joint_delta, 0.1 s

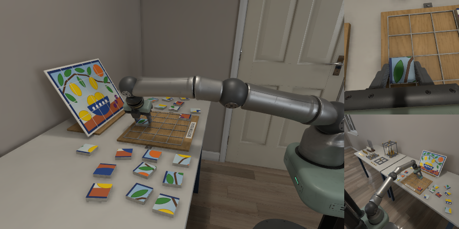R joints -20 73 -48 32 11 84 90, 761 -20 31, 0 -56 -83, -100 -1 0, 53. Torso joints 406. Base. Camera 444 789 415, 20 -90 -38, -97 -23 2

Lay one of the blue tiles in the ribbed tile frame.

R503503500492501506505515 B500500500
